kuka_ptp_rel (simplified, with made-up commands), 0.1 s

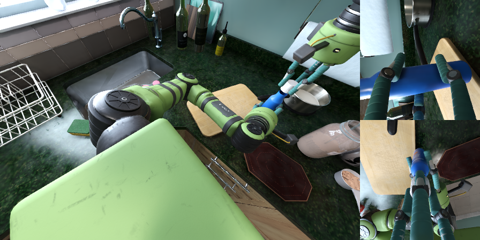R joints 111 -12 -90 39 -72 104 -145, 518 75 1141, -4 1 -100, 31 -95 -2, 29. L joints 60 27 -84 128 -9 -105 -156, 525 67 1024, 95 9 -31, -22 -52 -82, 53. Torso joints 740. Camera 91 54 1394, 31 41 -86, 80 -60 0

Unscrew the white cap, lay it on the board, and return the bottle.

R: PTP_REL {A1 0.32, A2 -0.90, A3 0.24, A4 -0.52, A5 0.19, A6 0.21, A7 0.50}
R: GRIP(0.0)
L: PTP_REL {A1 -0.11, A2 1.55, A3 0.26, A4 0.71, A5 0.19, A6 0.34, A7 0.18}
L: GRIP(44.8)
